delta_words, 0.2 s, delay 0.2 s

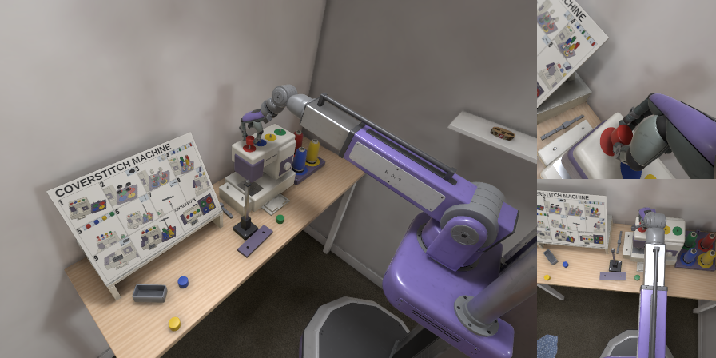R -19 607 907, -1 100 0, -89 0 46, 26, tips 15 25 122, 24 66 123, 7 67 123, -8 28 64, -17 31 57. Base. Camera 921, 6 66 75, 100 -8 0

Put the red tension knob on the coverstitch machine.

R left 1 down 12 near 1 close 15t502512497i499493499m500494498r500500498l501500501 B500500500
